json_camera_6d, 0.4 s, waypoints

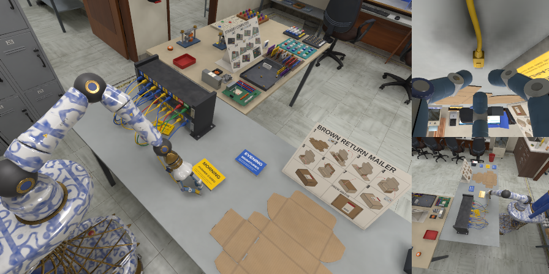R -43 225 980, 52 73 44, 75 -64 18, 22, tips 0 -19 147, 17 9 147, -16 9 147. Base. Camera 944, 8 -64 -77
{"arm": {"position": [-0.043, 0.225, 0.980], "rotation": [-0.415, -0.238, 0.878, 0.749, -0.637, 0.181], "gripper": 0.022, "thumb": [0.000, -0.019, 0.147], "index": [0.017, 0.009, 0.147], "middle": [-0.016, 0.009, 0.147]}, "base": [0.000, 0.000, 0.000]}

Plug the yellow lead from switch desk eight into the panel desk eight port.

{"arm": {"position": [-0.039, 0.245, 0.998], "rotation": [-0.413, -0.238, 0.879, 0.750, -0.636, 0.180], "gripper": 0.022, "thumb": [0.000, -0.020, 0.147], "index": [0.017, 0.009, 0.146], "middle": [-0.016, 0.009, 0.147]}, "base": [0.000, 0.000, 0.000]}
